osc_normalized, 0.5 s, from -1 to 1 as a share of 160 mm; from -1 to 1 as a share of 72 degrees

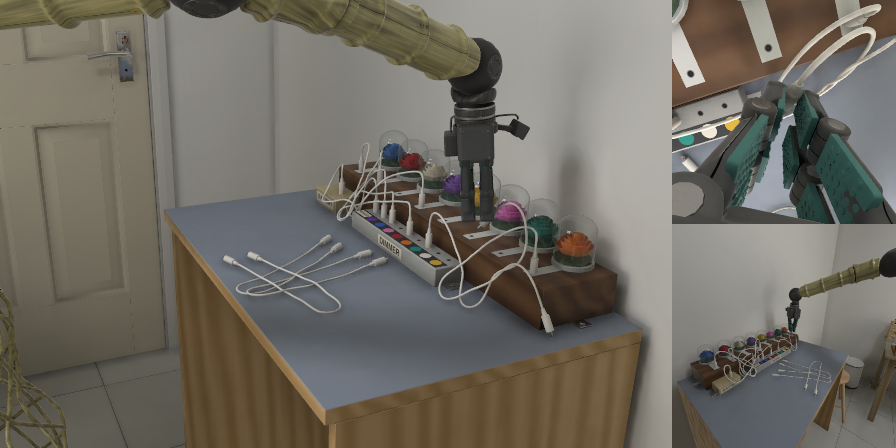R 968 -268 156, 9 -4 -99, -37 -93 0, 11. Base. Camera 460 -1413 591, 22 91 -35, 97 -23 1

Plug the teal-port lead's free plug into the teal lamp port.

[0.139, 0.009, -0.175, -0.018, -0.188, 0.408, 1.00, 0.000, 0.000, 0.000]
